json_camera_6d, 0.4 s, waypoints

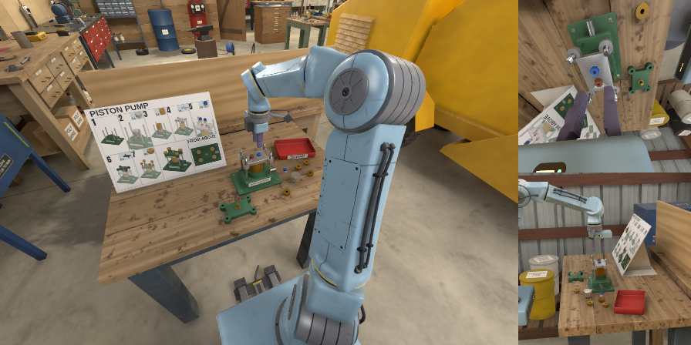R -1 -98 665, 0 73 69, 38 64 -67, 26. Base. Camera 573, 0 -73 -69
{"arm": {"position": [-0.001, -0.098, 0.665], "rotation": [0.924, -0.264, 0.275, 0.382, 0.636, -0.671], "gripper": 0.026}, "base": [0.000, 0.000, 0.000]}

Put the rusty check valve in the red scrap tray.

{"arm": {"position": [0.003, -0.088, 0.684], "rotation": [0.924, -0.266, 0.273, 0.382, 0.637, -0.670], "gripper": 0.026}, "base": [0.000, 0.000, 0.000]}
